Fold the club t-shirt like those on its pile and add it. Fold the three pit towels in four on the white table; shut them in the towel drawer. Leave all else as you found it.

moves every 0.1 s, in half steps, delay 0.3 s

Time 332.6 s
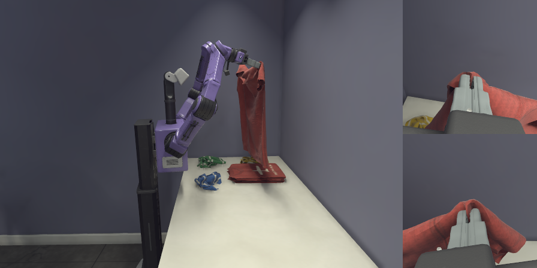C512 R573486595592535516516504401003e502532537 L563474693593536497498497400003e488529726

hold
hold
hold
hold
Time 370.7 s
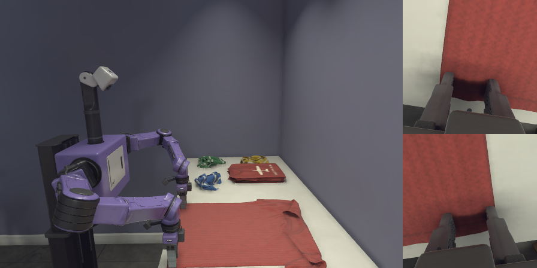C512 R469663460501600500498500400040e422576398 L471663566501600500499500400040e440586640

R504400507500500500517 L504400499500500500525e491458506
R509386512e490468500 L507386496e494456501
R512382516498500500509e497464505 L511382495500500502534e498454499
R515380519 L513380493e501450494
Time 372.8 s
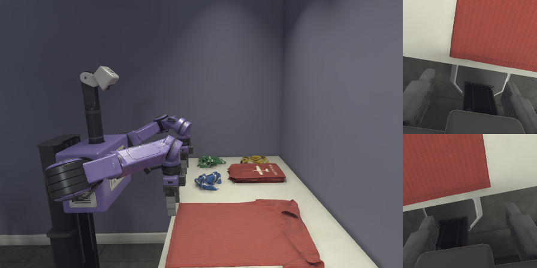C512 R473613464500600500494500400085e419558401 L478613561501600499495499400085e441564638

B542498440
B536498448
B526499463
B513499483
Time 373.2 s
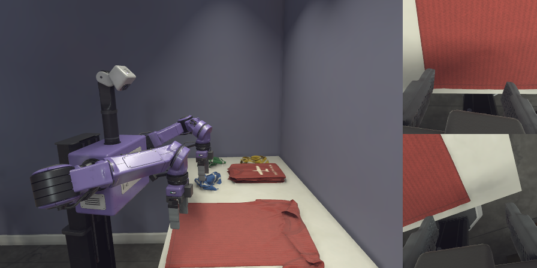C512 R480614444500600500476500403085e414558393 L502614539500600500478500403085e477564623

R497496505 L495498505 B507500503
B513500521
B526501539
R512504499 L511506502 B537501553
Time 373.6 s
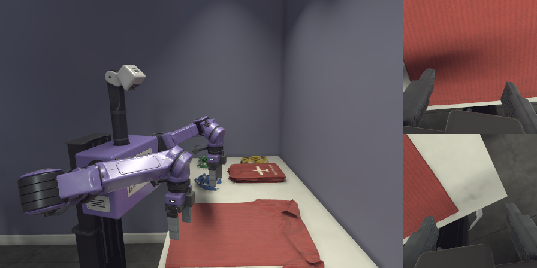C512 R481614433499600501467501405085e410558388 L513614525500600500468500405085e499564609

B544502562
R509504502500498500500 L507504503 B545502565
B542502561
B534502550
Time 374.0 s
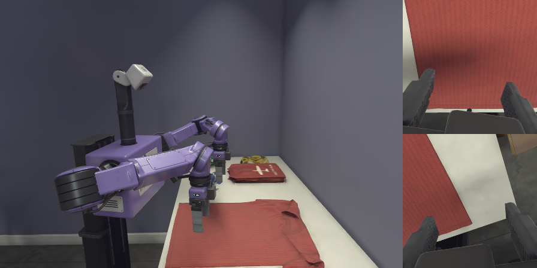C512 R502613441500600500479500402085e433558387 L522613536500600500480500402085e499564616

B524501535
R495498497 B512500516
R494498493500502500500 L497496495
L493496496
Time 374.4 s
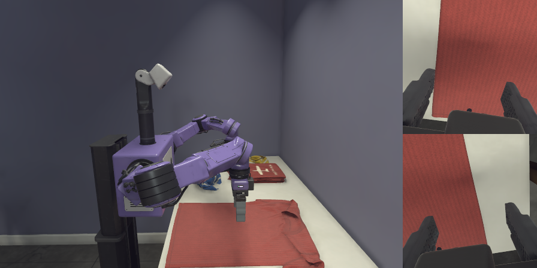C512 R531613455500600500497500400085e474558390 L534614553500600499497499400085e497565627

hold
hold
L504502501
hold
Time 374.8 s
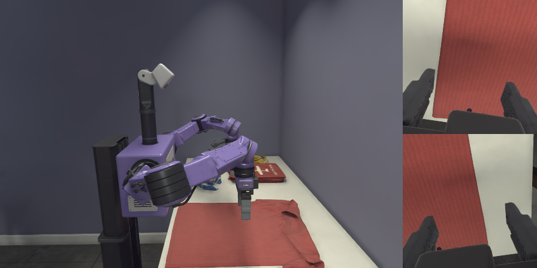C512 R533613456500600500498500400085e480558391 L534613554500600500499500400085e497564629

hold
hold
hold
hold
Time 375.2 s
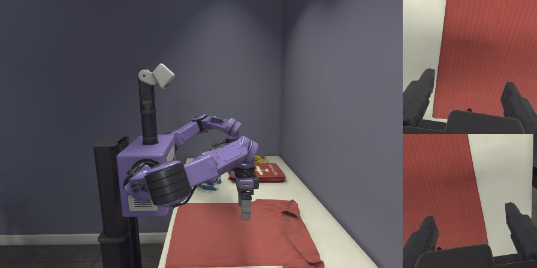C512 R533613456500600500498500400085e480558391 L535613554500600500499500400085e497564629

R517512512500500498496 L519512495500500498497
R533524527500500498490 L538522489500500498491
R556540546499500496500 L565540480501500496500
R576550560501500494494 L587552475501500494493e547524462
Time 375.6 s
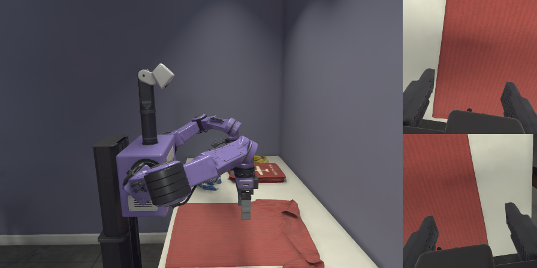C512 R533613456500600500498500400085e480558391 L535613554500600500499500400083e497564629

R588558569500500492500 L600560472500500492500e553532455
R591560573500500492493 L604560471500500492494e552534451
R590560575502500489500 L604560469500502492500e551536447
R587558572502498489500 L600558470500502492497e547536446
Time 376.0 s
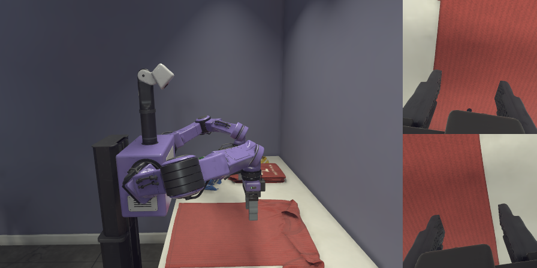C512 R543620463502600500498500400069e488556397 L546620550503600500499500400069e502566625

R572548561 L584550474498502492500e536530454
R554536545501500494500 L563538481e527526465
R531520528 L537522489
R513508513501500496497 L515508494499500496500
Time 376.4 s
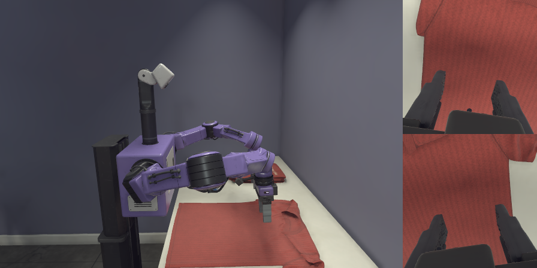C512 R556628474506600499498500400062e502558409 L561628546506600500498500400060e511572616

hold
hold
hold
hold
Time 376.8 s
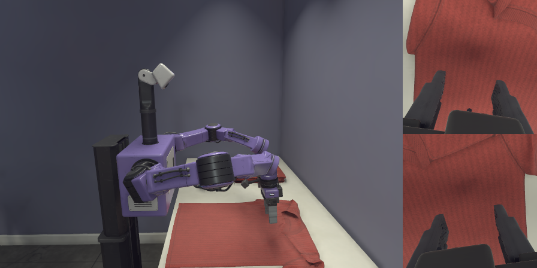C512 R563633480508600500498500400059e508560416 L569633544508600500498500400060e515575611

hold
hold
R510510500500498498497 L515510501500506498497
R523522501500496498500 L531522499499514496493
R539538501501492496494e520532514 L553538498499522494500
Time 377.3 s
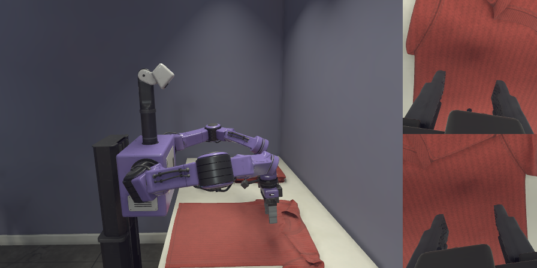C512 R563633480509600500498500400059e508560415 L569633544509600500498500400060e514575611

R552550502501490494491e522540515 L569550496498530492494
R558556503500488492500e523544517 L577556496498534490500
R560558502500488490495 L581556495497536488495
R561558504502488489500 L581558495497536488500
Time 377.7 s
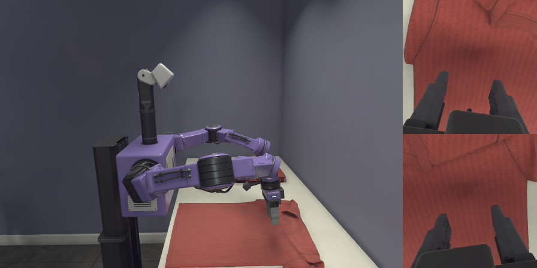C512 R566636480510600500500500400052e509562417 L573636544510599499492499400053e515577610

R561558504502488489495 L581556495497536486495e517550459
R561558504502488491500 L581558495497536486500
R560556502500488492500 L577558496495536489500
R550546502500490492500 L565548497496530491500
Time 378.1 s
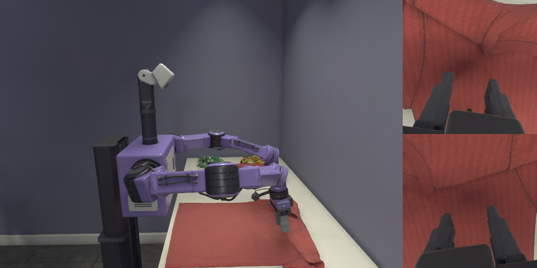C512 R574645481514599501506500400042e513569420 L585644543514599495475499403042e519584604

R535536502 L549536497498522492500
R521526501501496496500e504524507 L528524497
R509520502501498498497e503520503 L514518497499506496500
R502518500 L504516499
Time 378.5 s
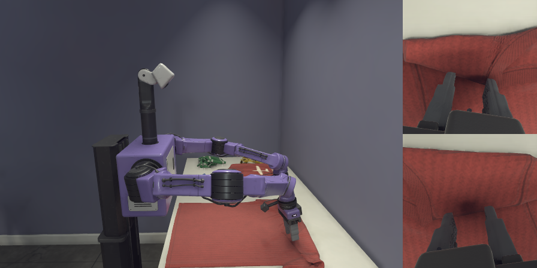C512 R584654481518598502513500401037e516576425 L598654542518598490455499411037e521592597

R500516500 L500516500
R500518500 L500516500500500498497
R500516500 L500516500500500500508
R500512500 L500512500500500500490
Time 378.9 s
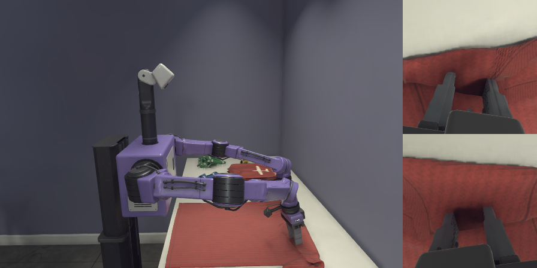C512 R588659481520598503515500401034e517579426 L603659542520597488449500414037e521594593

L500506500
L500502500500500500509
hold
hold
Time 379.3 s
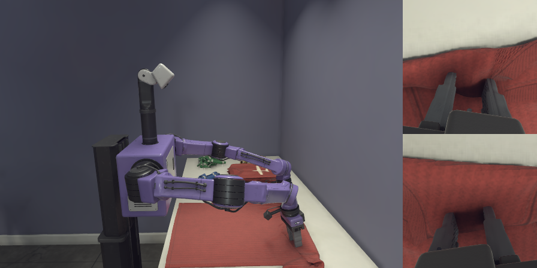C512 R588662481520598503515500401034e517580427 L603661542520597487449500414026e521595593

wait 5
L500502500
hold
hold
R500502502500500500493 L500502498500500500492
R499502504500500500490 L497502497500500500490
R499502506500500500492 L497502495500500500492
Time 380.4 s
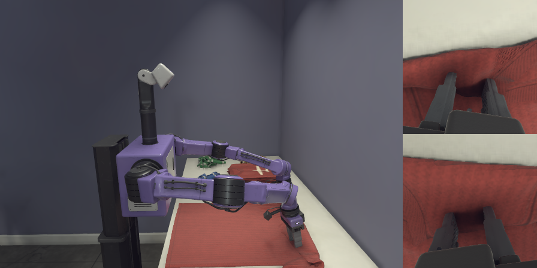C512 R588662481520598503515500401034e517580427 L603662542520597487448500414035e521595593

R499502506500500500490 L496500493500500500490
R500502508
R500502508500500500493 L496502493500500500493
R500502508 L496502493
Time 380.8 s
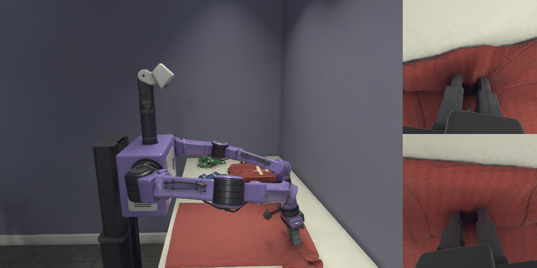C512 R588662482520598503515500401020e518580427 L602662541520597487448500414020e521595593

R500502508500500500503 L496502493
hold
hold
R500502502500500500497
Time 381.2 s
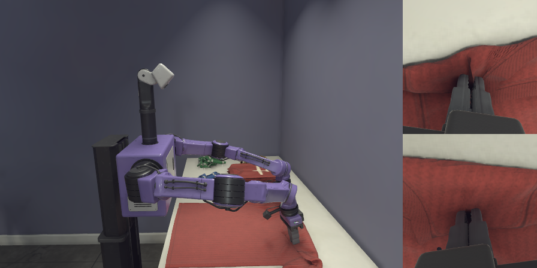C512 R588662483520598503515500401006e518580428 L602662540521597487449500414007e521595593

L500502500500500500495
R499502502
L500502500
hold
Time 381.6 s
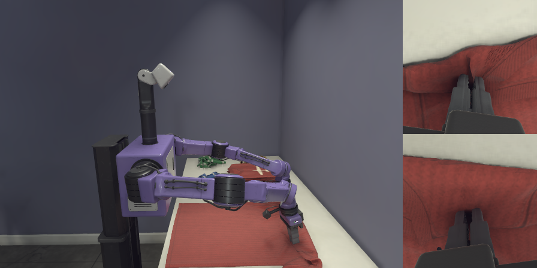C512 R588662484520598503515500401008e518580429 L601662540521597487449500414007e521595593

R500502502
hold
hold
hold
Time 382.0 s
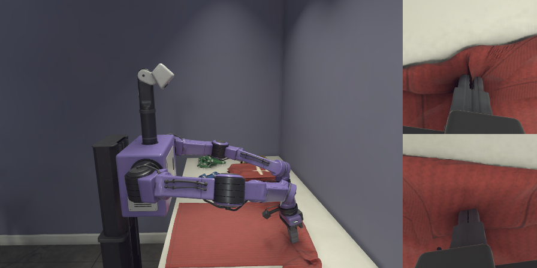C512 R588662484520598503515500401000e518580429 L601662540521597487449500414004e521595593

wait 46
R504488501 L503492497500498500500e501506496
R508476500 L505484495500496500500e501498496
R518458498 L511470493500492500500e505488488
R526448498 L515462492500488500500e506482484
R536444496 L522456491500486500500e508480473
R544446496500502498500 L526458490500484498500e508482471
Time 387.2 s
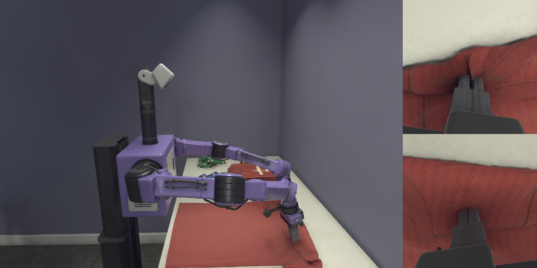C512 R588660484520598503515500401000e518580429 L602660539521597488450500414004e521595593

R554454493 L535460492499480496500
R560462492501504496500 L539466493499478496500
R564470491501504496500 L542470494499478496500
R563476489501504496500 L542474494499480496500
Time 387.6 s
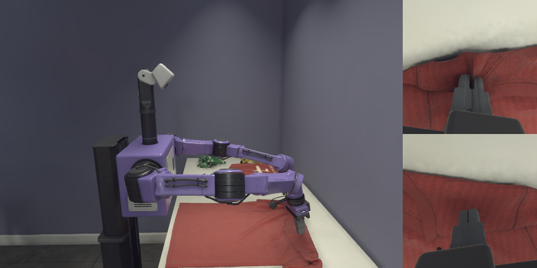C512 R595651483521598503515500401000e519577431 L605653538522597489457500410004e523592589

R553482491501502496500 L536480496501484496500
R542488494501502496500 L528486497501488496500
R524494496
L508496500500496498500
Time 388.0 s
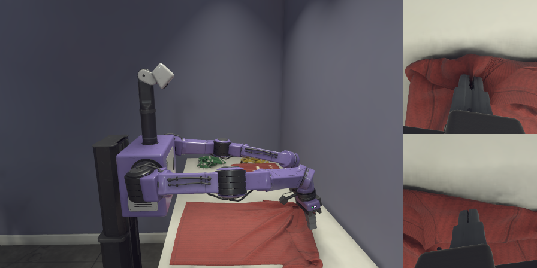C512 R605646482522597503513500401000e520578438 L612648537525597491468500405004e524590581

L502498501
hold
hold
hold
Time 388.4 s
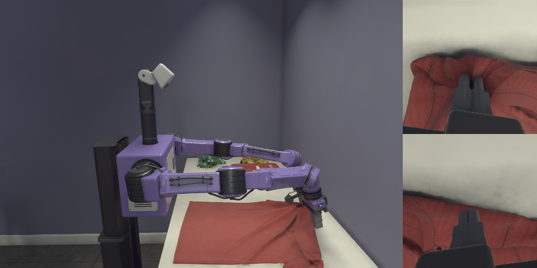C512 R609645481524597503512500401000e521579442 L615647536526596493472500404004e524589576

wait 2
R487492499499502502509e497500486 L494506501500502500500
R475486498499502504524e496490476 L486514503500504500500
R458478498499502506500e493478463 L477524506500508502500
R446472496499504506515e489466453 L468528505500512502500
R437468496500504508500e486466450 L463532507501514504500
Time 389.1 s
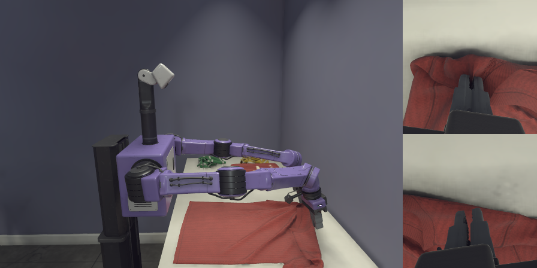C512 R608644481523597503512500401021e521579442 L615648536526596492472500404004e524589576

R435466495498504509515e485466454 L461534507501516504500
R435464495498504511500 L461536507501516504500
R437466494498504511506 L463534507501516504500
R448472496500504508500 L468530505501512504500
